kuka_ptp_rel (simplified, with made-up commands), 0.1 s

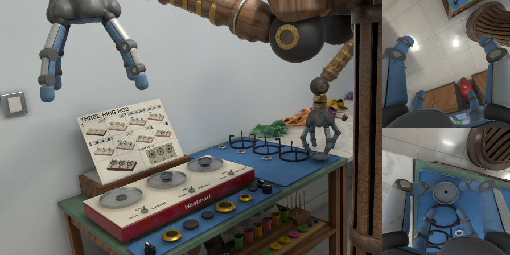R joints 107 102 -144 129 60 -41 -10, 219 -579 75, 0 0 -100, 78 63 0, 90, tips 0 -55 179, 55 0 179, 0 55 179, -55 0 179. L joints -6 112 72 115 -118 -96 -25, 359 623 581, 0 0 -100, 0 -100 0, 195, tips 0 110 179, 110 0 179, 0 -110 179, -110 0 179. Torso joints 444. Base. Camera -171 1145 661, 51 -82 -25, -86 -51 -10

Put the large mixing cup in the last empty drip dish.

R: PTP_REL {A1 -0.13, A2 -0.67, A3 -0.23, A4 -0.57, A5 -0.38, A6 -0.05, A7 0.04}
R: GRIP(89.5)
